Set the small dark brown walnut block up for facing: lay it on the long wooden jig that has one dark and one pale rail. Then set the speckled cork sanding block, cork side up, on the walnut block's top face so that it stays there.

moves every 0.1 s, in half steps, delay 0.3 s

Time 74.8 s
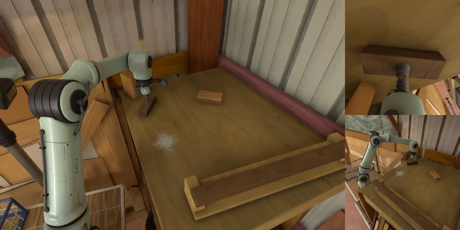C540 R460629430500600500508500400000e426565344

R563454433527518490500
R564462431526520488500
R567466431524520487500
R567468431523520488500
R568470429519520488500
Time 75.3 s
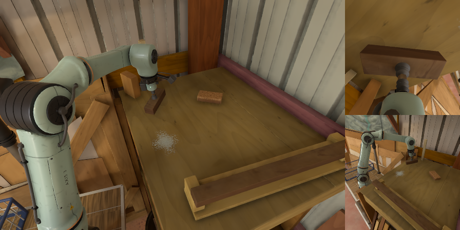C540 R472615417507598517497518402000e426558326

R567472431511520490500
R567474431503520495500
R567476431501520498500
R570476430499520497500
R569478432498520499500
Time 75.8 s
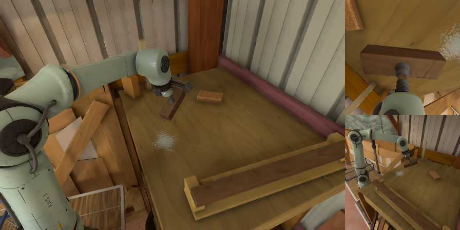C540 R492607397522592532481537409000e425553306

R568478429498520499500
R568478429498520499500
R568478429498520499500
R568482429498520499500
R570484430499520497500
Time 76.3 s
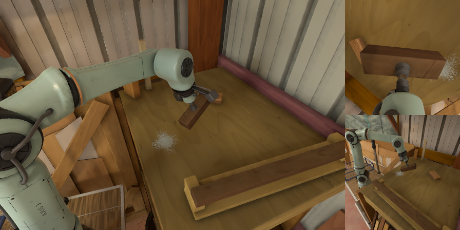C540 R511601377529592527465537414000e426553302

R570484430499520497500
R568484429499520497500
R568486429498520499500
R571488428500520500500e532508536
R571490428498520503500
